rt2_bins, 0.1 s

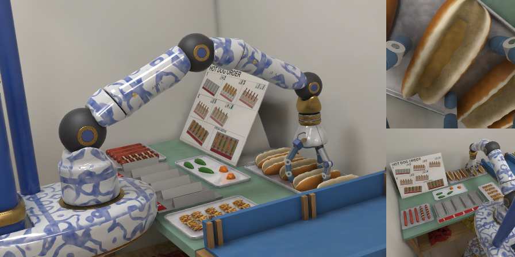R 658 -73 29, -1 -2 -100, -6 100 -1, 94, tips 0 -56 147, 47 28 147, -48 28 147. Base. Camera -297 -1445 609, 40 89 -24, 90 -43 -9

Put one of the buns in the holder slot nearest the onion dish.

0 128 128 128 128 128 128 86 128 129 128 128 128 128 128 128 128 128 128 128
